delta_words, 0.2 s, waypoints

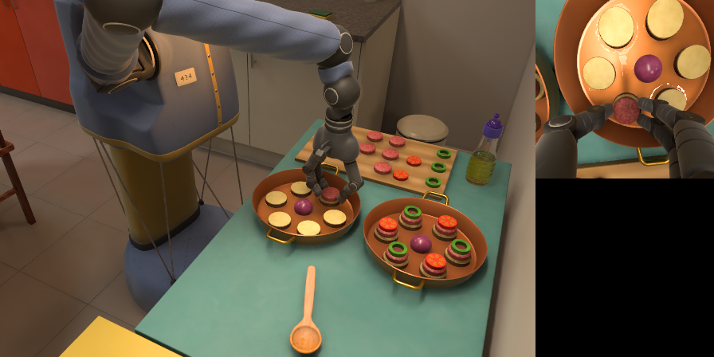R 154 692 903, 0 100 0, -78 0 62, 37, tips 0 -29 176, 15 30 177, -15 31 178. Base. Camera 729, 0 59 81, 100 0 0

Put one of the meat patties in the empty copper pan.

R right 0 tipaway 0 open 8t500496500i500505500m500504500 B500500500
